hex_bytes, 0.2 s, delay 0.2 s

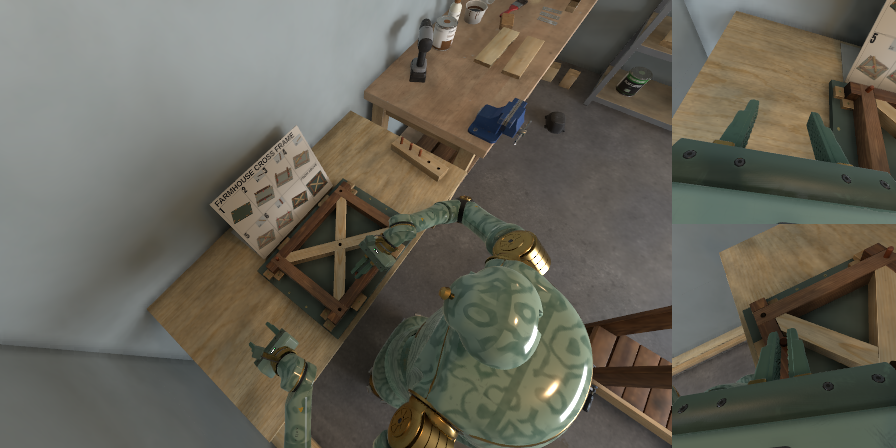R 19 934 290, -66 58 -48, -58 0 81, 10. L -265 916 98, -65 58 50, 61 0 79, 60. Base. Camera 1912, -5 89 45, 100 5 0

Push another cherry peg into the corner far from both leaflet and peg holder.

9287779C493380573FFF0800800800800800800752800800800
